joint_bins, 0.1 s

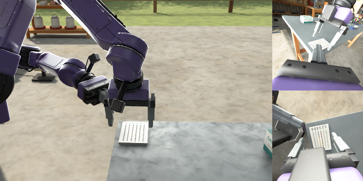R joints 148 -12 -62 125 78 -80 -110, 337 -455 37, 21 20 -96, 69 -73 0, 94. L joints 73 -12 93 83 42 23 19, 352 -380 48, 7 -97 -24, -100 -7 0, 0. Torso joints 596. Camera -102 -956 411, 62 68 -40, 74 -68 -1

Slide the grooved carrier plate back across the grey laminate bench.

139 134 135 128 113 139 133 255 128 129 128 129 128 128 128 0 128
